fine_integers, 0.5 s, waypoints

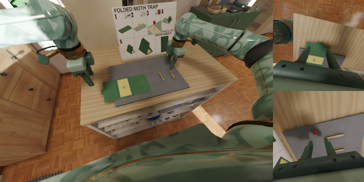R 534 -361 56, 1 0 -100, -100 1 -1, 38. L 467 94 139, 1 1 -100, 100 -2 1, 54. Base. Camera 155 -21 445, 52 -16 -84, -29 -96 0
53409,-36127,5560,-22116,22248,-64,3782,46691,9399,13929,22461,21935,178,5398,0,0,0

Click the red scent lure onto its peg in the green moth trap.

53986,-38938,5154,-22227,22181,-208,3782,46698,9409,13921,22466,21940,178,5398,0,-2,2
